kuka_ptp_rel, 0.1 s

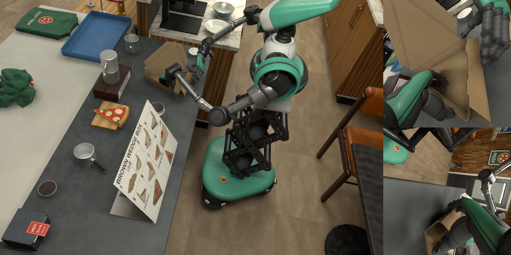R joints 47 65 -71 113 -69 32 52, 428 -103 915, 68 39 -62, -56 82 -10, 96, tips 16 -14 123, 21 106 124, 4 106 125, -13 107 122, -28 104 102. L joints 43 17 -42 84 50 -78 -22, 511 23 903, -7 11 -99, -48 87 13, 74, tips 12 -11 125, 21 -88 126, 5 -111 123, -12 -95 122, -28 -103 103. Torso joints 330. Base. Camera 299 1255 2096, 3 -64 -77, -98 -17 10

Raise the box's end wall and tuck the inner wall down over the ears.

R: PTP_REL {A1 -0.09, A2 -0.07, A3 -0.26, A4 0.16, A5 -0.64, A6 -0.92, A7 0.84}
R: GRIP(89.1)
L: GRIP(59.1)
L: SET_thumb({thumb_x 0.1, thumb_y 2.9, thumb_z 0.0})
L: SET_index({index_x 0.0, index_y -2.8, index_z -1.1})
L: SET_middle({middle_x 0.1, middle_y -1.1, middle_z -1.0})
L: SET_little({little_x -0.1, little_y -6.1, little_z -2.4})
